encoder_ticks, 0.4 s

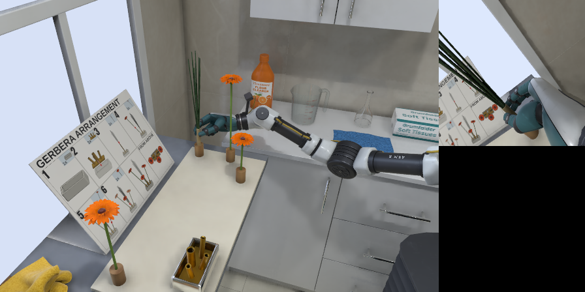R joints 59 39 57 68 -42 42, 749 -498 105, 70 68 -22, 69 -72 0, 7, tips 15 36 124, 23 58 126, 7 59 125, -10 40 62, -21 39 57. Torso joints 215. Base. Camera 623 532 759, 5 -82 -57, -100 -5 0
2723,2486,2702,2827,1573,2529,7,15,36,124,23,58,126,7,59,125,-10,40,62,-21,39,57,215,0,0,2048

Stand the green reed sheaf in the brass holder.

2735,2490,2717,2811,1560,2559,0,17,52,119,22,50,123,6,51,122,-10,40,58,-21,40,54,215,0,0,2048
